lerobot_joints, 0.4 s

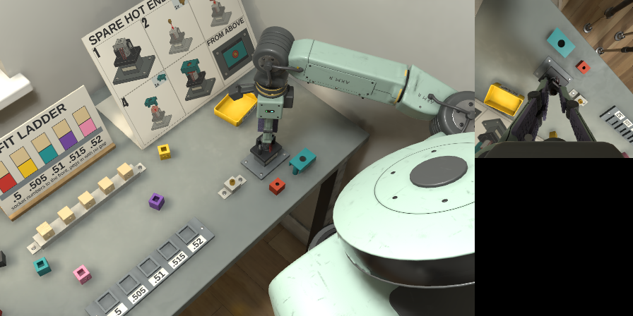R joints 81 111 -74 117 -64 94 -13, 607 -117 914, 0 1 -100, -80 60 0, 19. Torso joints 562. Base. Camera 8 360 1919, 47 -31 -82, -55 -83 0
{"j1.pos": 80.9, "j2.pos": 110.6, "j3.pos": -73.6, "j4.pos": 116.8, "j5.pos": -64.0, "j6.pos": 94.3, "j7.pos": -13.4, "grip.pos": 16, "t1.pos": 561.9, "forward.pos": 0.0, "left.pos": 0.0, "turn_left.pos": 0.0}

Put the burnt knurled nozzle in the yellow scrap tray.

{"j1.pos": 80.9, "j2.pos": 111.4, "j3.pos": -74.0, "j4.pos": 116.8, "j5.pos": -63.8, "j6.pos": 93.5, "j7.pos": 42.5, "grip.pos": 16, "t1.pos": 562.3, "forward.pos": 0.0, "left.pos": 0.0, "turn_left.pos": 0.0}
